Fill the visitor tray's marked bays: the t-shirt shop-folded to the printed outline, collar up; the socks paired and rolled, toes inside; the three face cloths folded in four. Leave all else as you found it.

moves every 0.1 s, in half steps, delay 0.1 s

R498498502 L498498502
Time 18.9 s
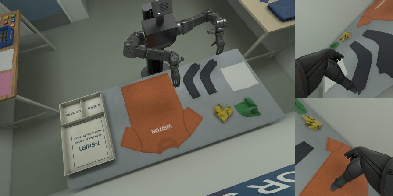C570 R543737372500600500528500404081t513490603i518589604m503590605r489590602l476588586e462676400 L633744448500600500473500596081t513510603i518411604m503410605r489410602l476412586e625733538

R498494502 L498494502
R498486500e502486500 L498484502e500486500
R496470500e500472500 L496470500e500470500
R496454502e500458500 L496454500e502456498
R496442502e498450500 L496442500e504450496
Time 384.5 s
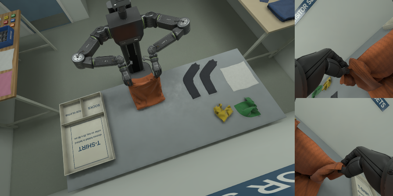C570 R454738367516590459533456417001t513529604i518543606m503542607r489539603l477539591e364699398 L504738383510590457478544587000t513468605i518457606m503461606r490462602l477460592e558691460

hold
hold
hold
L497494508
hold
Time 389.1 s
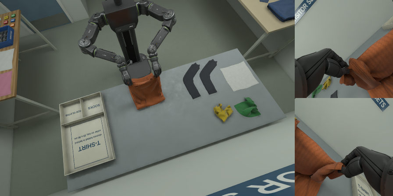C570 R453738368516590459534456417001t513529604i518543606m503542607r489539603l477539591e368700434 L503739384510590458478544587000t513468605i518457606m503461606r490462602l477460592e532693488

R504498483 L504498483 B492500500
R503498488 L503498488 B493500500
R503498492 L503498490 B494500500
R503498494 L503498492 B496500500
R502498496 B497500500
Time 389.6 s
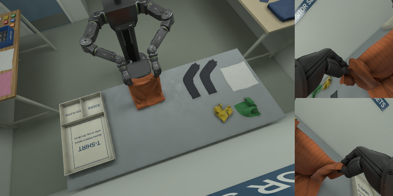C570 R453738368516590459533456417001t513529604i518543606m503542607r489539603l477539591e370700438 L503739384510590458478544587000t513468605i518457606m503461606r490462602l477460592e529694489

L502498498
R500500500
hold
hold
hold
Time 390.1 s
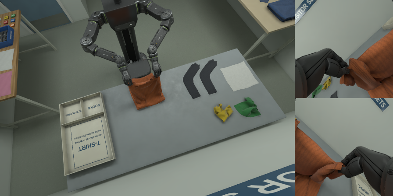C570 R453739368516590459533456417001t513529604i518543606m503542607r489539603l477539591e370700439 L504738384510590458478544587000t513468605i518457606m503461606r490462602l477460592e528694490

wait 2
R497504508498500498500 L497504510498500500500
R494510517496500498500 L494510517496500498500
R489516527492500497500 L491518527492500497500
R487522533490500497500 L489522533490500497500
R484528538487500495500 L486528538488500497500
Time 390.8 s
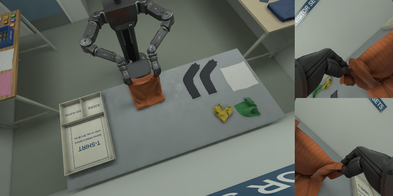C570 R452741370517588456533453418001t513529604i518543606m503542607r489539603l477539591e368702439 L503741387511588455479547586000t513468605i518457606m503461606r490462602l477460592e530695491

R484534540487500495500 L486534540486500497500
R482536540487500493500 L484536540486500497500
R484538540487500493500 L484538542485500495500e513532511
R486540540485500493500e480534506 L484538540485500495500
R488540539485500495500 L486540540485500495500
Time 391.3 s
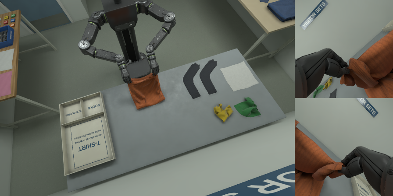C570 R449748378521583448531444423001t513529604i518543606m503542607r489539603l477539591e361709440 L499748395514583446480556580000t513468605i518457606m503461606r490462602l477460592e534703494

R488540537485500495500 L488542537486500497500
R488542537487500495500 L489542535486500497500
R489542535487500493500 L489544535484500498500
R489544533485500493500 L489544533483500496500
R489546533485500493500 L489546533485502495500
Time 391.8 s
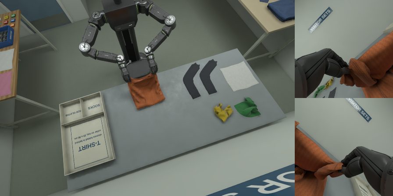C570 R446757386524576440528435429001t513529604i518543606m503542607r489539603l477539591e357717442 L497757402516576437481565574000t513468605i518457606m503461606r490462602l477460592e537711497

R489548533485500495500 L489548531485502495500e496540504
R491548531485500495500 L489550531486500497500e492542503
R491548529485500495500 L491550529486500497500e490542501
R493550527485500493500 L493550527486500497500
R492550525485500493500 L492550525486500497500
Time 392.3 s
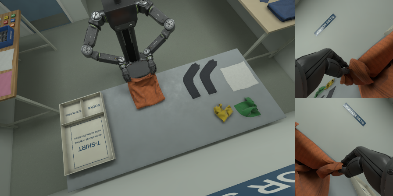C570 R444768392527568432525426437001t513529604i518543606m503542607r489539603l477539591e356726444 L495768408517568429484573566000t513467605i518457606m503461606r490462602l477460592e536721498

R494552521485500493500 L492550523483500496500e487564513
R494552519485500493500 L494552521483500496500e486572519
R494552519485500493500e508554523 L496554518483500496500e484576524
R496552518483500494500e507564529 L496554517483500496500e480572522
R496550517485500495500e505566534 L496550517483500496500e478568522
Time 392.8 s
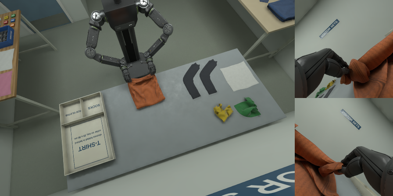C570 R443779396530558425521419446001t513530604i518543606m503542607r489539603l477539591e358737448 L494779412519559421486581557000t513467605i518457606m503461606r490462602l477460592e534734501

R495546513485500495500e507558531 L495546515486500497500e478560520
R495538511487500495500e509546527 L497538510488500497500e480550518
R497530508e508536521 L497530508492500499500e481538514
R499518506496500498500 L499516506494500499500
L498506504
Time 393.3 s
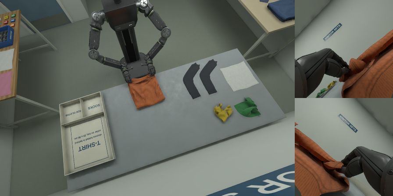C570 R443788398532551420519414453000t513530604i518543606m503542607r489539603l477539591e359748454 L493788414521551416488586549000t513467605i519457606m503461606r490462602l477460592e529746506

hold
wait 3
R498498500 L500500500
R498498498 L502500500
hold
hold
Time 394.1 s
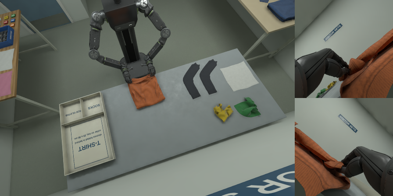C570 R443789398532550420519414453000t513530604i518543606m503542607r489539603l477539591e359750455 L493789414521550416488587548000t513467605i519457606m503461606r490462602l477460592e528748506

R500498502
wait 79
Li496527485
hold
hold
hold
hold
hold
hold
hold
R499500506 L499498506
R497500512e495510511 L495500513e501510510
R496500518e491516515 L494500519e502514518
R494500523e488518517 L490500523e500518520
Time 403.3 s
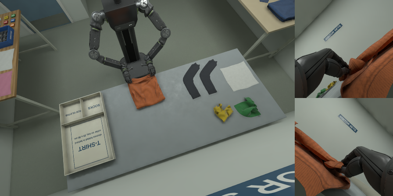C570 R443789398532550420519414453000t513530604i518543606m503542607r489539603l477539591e359750455 L493789414521550416488587548000t513467605i518457606m503461606r490462602l477460592e529748507

R493500527e488516517 L488500525e502518522
R491502531e488516517 L489502529e500518522
R493502533e488516519 L489502529e500516522
R493502533e488516519 L489502531e500516522
R493500531e488516519 L489502529e500516522
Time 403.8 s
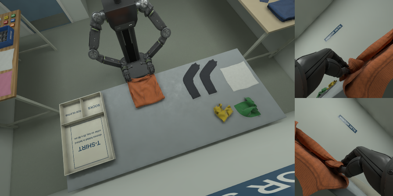C570 R441789404532550420519414453000t513530604i518543606m503542607r489539603l477539591e355753459 L491789420521550416488587549000t513467605i518457606m503461606r490462602l477460592e529752512

R493502527e488516519 L489502527e500516522
R494500523e492514519 L492500521e498516520
R496502518e494512517 L494500517e498514516
R497500512498500498500 L495500511
hold
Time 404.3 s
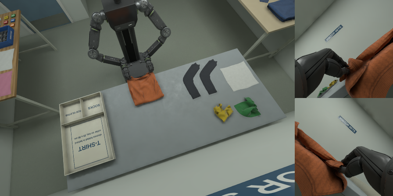C570 R440790409532550420519414453000t513530604i518543606m503542607r489539603l477539591e353757463 L489790425521550416488587549000t513467605i518457606m503461606r490462602l477460592e529755517

hold
R500498502500500500500
hold
hold
hold
hold
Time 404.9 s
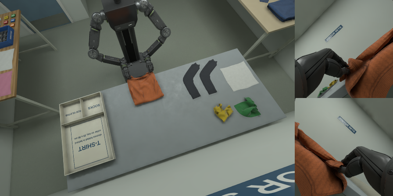C570 R440790410532550419518413454000t513530604i518543606m503542607r489539603l477539591e352757464 L488790425521550416488587548000t513467605i518457606m503461606r490462602l477460592e529755517

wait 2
Rt505540475i496474485m501486491r500501500l499502501 Lt506460473i497525486m502511492r500498501l500499500
Rt502525488i498489495m500498496r499510501l497508502 Lt503476488i499509496m501499498r499491502l498493502
Rt500498499i499510500m500514499r499518501l498520502 Lt500504498i500488500m500483500r499476502l498480502
Rt499483500i500520500m500520499r500524500l500525500 Lt499520500i499479499m500477500r500477500l500475500
Rt500479501i500520499m501517499r501516499l502519499 Lt499524500i499479498m501480499r501484499
Ri500517498m500514498 Li499485499m501485500r501492498
Rt500493500i500507499m500506499r501505499l501504499 Lt500508500i500495500m500494500r500495499l501495499
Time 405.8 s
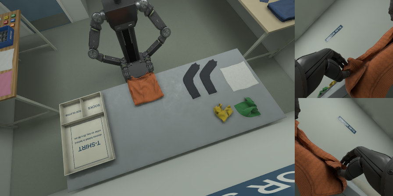C570 R440790410532550419518413454029t513519604i518560606m503560606r489561603l476563593e352757464 L488790425521550416488587548028t513480604i518439605m503440605r489439603l476437593e529755517

Rt500499500i500501500 Lt500501500
Rt500501500
Rt500501500
hold
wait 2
R499496508t500496500i500505500m500504500r500505500l500505500 L499496508t500504500i500496500m500495500r500496500l500496500
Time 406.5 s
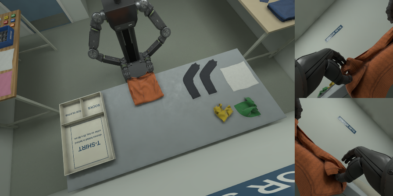C570 R440790410532550419518413454041t513512604i518566605m503566605r490566602l476567592e352757464 L488790425521550416488587548040t512487604i518434605m503434605r489434602l477432592e529755517

R495494515t500490500i500510500m500510500r500511500l500510499e491508511 L495494515t500510500i500490500m500490500r500490500l500491499e501508514
R494492523t500485500i500515500m500515500r500515500l500513497e486510519 L492492523t500515500i500485500m500485500r500485500l500488498e502512522
R493490529t500482499i500517499m500517500r500515500l500513495e484512524 L489490529t500518500i500484500m500483500r500484500l500487496e501514528
R491492535t500485498m500515500r500512500l501509496e483514528 L487492535t500515499i500486499m500485500r500486500l500489495e499516532
R490494539t500491499i500508499m500509500e481518534 L486494538r500491500e498520536
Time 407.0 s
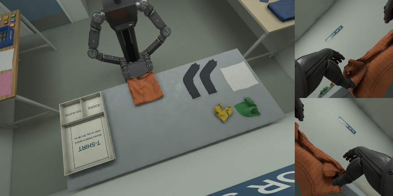C570 R439789413532550420518413454069t513499605i518581606m503581605r489581602l476580590e350759467 L487789429521550416488587549070t512502604i518419606m503420606r489419602l476419590e530757521

R490498541496500498500i500504499r500506500l500505497e484524540 L484498540498500500500r500495500l500496498e492526541
R490500541e486524542 L484500540494500499500e488528541
R490504541494500499500e490522539 L484504538e488526537
R492506537494500499500e491520535 L485506534492500499500e487522531
R493508531494500497500e495516529 L487506527494500499500e488518525
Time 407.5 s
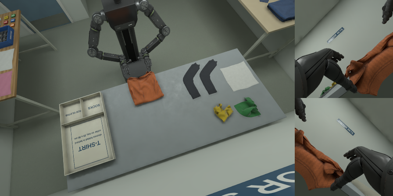C570 R437788422532548418518412456081t513490603i518586605m503589605r489591602l477588586e347763475 L484788437521548415488588546081t512510603i518412605m503410605r489410602l476412586e528762529

R496506522e498514524 L490506523e490514521
R497504514 Le493508513
R499502508498500500500
hold
hold
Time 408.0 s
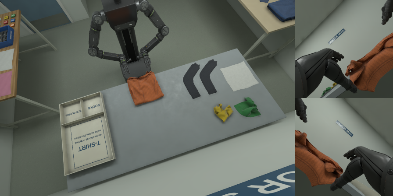C570 R436790426533545417517411458081t513490603i518586605m503589605r489591602l477588586e346766480 L482789441521546414489589544081t512510603i518412605m503410605r489410602l476412586e526764533

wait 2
Lt500503499i500495498m500498499
Lt501510496i500488494m500493496r500496498l500498499
Lt499516491i500484491m500485491r500492495l499494496
Lt499517488i500480486m500484489r500484489l498487489
Lt498512489i500486489r500483488l498486487
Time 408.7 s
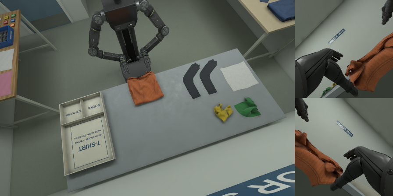C570 R436790426533545417517411458081t513490603i518586605m503589605r489591602l477588586e346766480 L482790441521546414489589544081t513519600i518404601m503404602r489406601l476410585e526764533

Li500490491m500492493l499490490
Li500495494r500494495
Lt502501499i500499498l500497496
Li500500499l499497496
Rt500497499i500507497m500502499 Ll499497496
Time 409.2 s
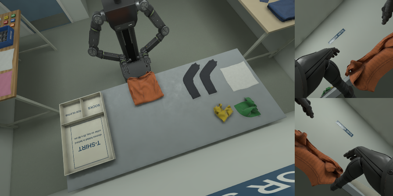C570 R436790426533545417517411458081t513490603i518586605m503589605r489591602l477588586e346766480 L482790441521546414489589544081t512531589i518389590m503390591r489390588l475398574e526764533

Rt500490495i500514493m500508496r500504498l500501500
Rt499484491i500520489m500513493r500508495l499507496
Rt498483488i500519487m500514491r500516489l499510492
Rt498488490i500511491m500514490r500516488l498515486
Ri500508492m500510492
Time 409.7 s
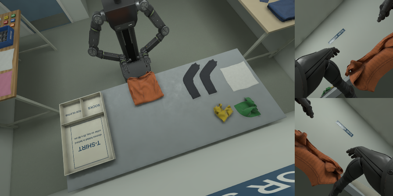C570 R436790426533545417517411458081t512473594i517605596m503603597r489602595l476594581e346766480 L482790441521546414489589544081t513531589i518390589m503390591r489389588l475397572e526764533

Ri500504496r500506495
Rl499504495
Rt502502502i500496503m500496503r500497503l501497503 L500500502498500500500t500498503i500503503m500503503r500503502l501502503
R498502496498500498500t502504504i500494504m500494504r500495504 L504504500t500496504i500505504m500505504r500505504
R495508490496500498500 L508508497496500498500t500496504i500505504e493508507
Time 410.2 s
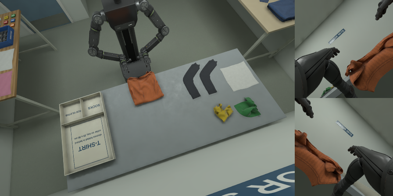C570 R436790426533545417517411458081t511469590i517609591m503610592r489610589l474605571e346766480 L482790441521546414489589544081t513531590i518390590m503390591r489390588l475397573e526765533

R492514485494500499500t500503503m500497502 L513514493494500499500t500497502i500501501m500501500e489510507
R490518481494500499500t500504502i500498502 L517518490492500497500t500489506i500506503m500503501e487512507
R488520479492500497500t500499499i500500501 L521520488492500497500t500499501i500502501m500501501e486510503
R488520477492500497500t500502501i500499501m500499501e508508503 L521520488492500497500t500495503i500505503m500503502e486512501
R490518479492500497500t500511506i500493503m500496502e509510509 L517518488492500499500t500505497i500498500m500500501e486512501
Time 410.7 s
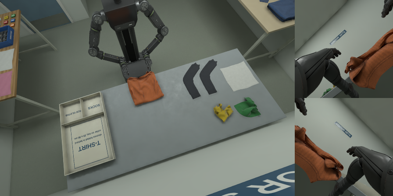C570 R434793422534540415515409463081t513474594i517604595m503605596r489605592l475601574e347766479 L486793438522541411491591540081t513522596i518397595m503395595r489394592l475399575e524766535

R490514485t500501500i500500499m500501500l500500501e507512511 L513514491t500496502i500501501m500501501e486510501
R493508493498500498500m500501500e505506510 L508508495496500500500t500503498i500498499m500499500
Rm500502499 L504504500
hold
R500500502t500499500 Lt500502499
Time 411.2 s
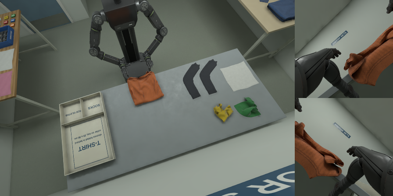C570 R433795419534537414514407465081t513475594i517603594m503604596r489605592l475601575e348767481 L488796437522537410491593536081t513524595i518396595m503395596r489394592l475399575e522768535

hold
R500500500t500496497i500505496m500505496r500504496l499504496 Lt500504497i500496497m500497497r500497498l499497497
R502500496t500494495i500507495m500506495r500506495l499505494 L500502496t500506495i500494495m500494495r500495496l499496495
R503500492l499504495 L501506492l499496495
R507502485t500497497 L502512484
R508502481 L504514480t500501498
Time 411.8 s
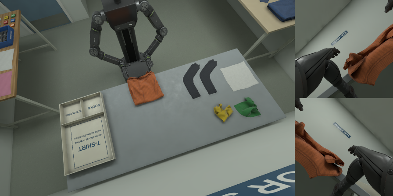C570 R433796418534538414514407465081t513470590i517610590m503610592r489610588l474605570e349768481 L488796436522537410491593536081t513530590i518391591m503390592r489390589l475396571e522768534

R510502475 L505512473
R509500471 L507506471
R511498469 L509502469
R511498469 L509500467
R511498467 L509498467
